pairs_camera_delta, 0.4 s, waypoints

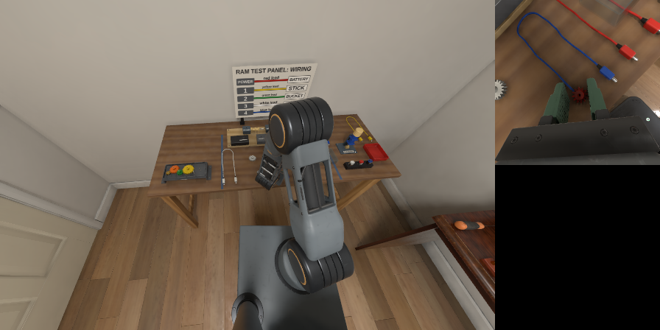R 145 39 812, 37 -7 93, 84 45 -30, 30. Base. Camera 724, 0 -58 -82

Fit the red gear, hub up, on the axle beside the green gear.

position x=+3 y=-1 z=+8 rotation rx=+0.0 ry=-0.1 rz=-0.2 grip=-30 | base forward=+0 left=+0 turn_left=+0.0
